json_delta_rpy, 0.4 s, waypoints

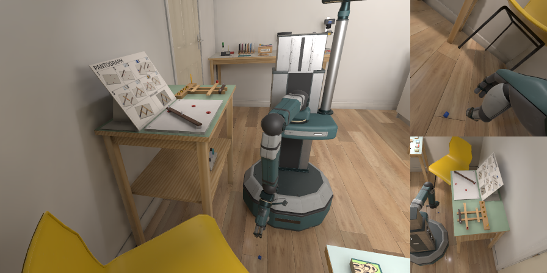R 460 -147 213, 0 0 -100, 92 -38 0, 37, tips 15 20 125, 21 73 125, 4 73 125. Base. Camera 1270 -175 1174, -86 -25 -46, -24 97 -7

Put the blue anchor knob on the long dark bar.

{"arm": {"position": {"x": 0.0, "y": 0.0, "z": -101.3}, "grip": 0.38, "thumb": {"thumb_x": 0.2, "thumb_y": 0.2, "thumb_z": -0.8}, "middle": {"middle_x": 0.1, "middle_y": -0.3, "middle_z": -0.3}}, "base": {"forward": 0.2, "left": 0.0, "turn_left": 0.0}}
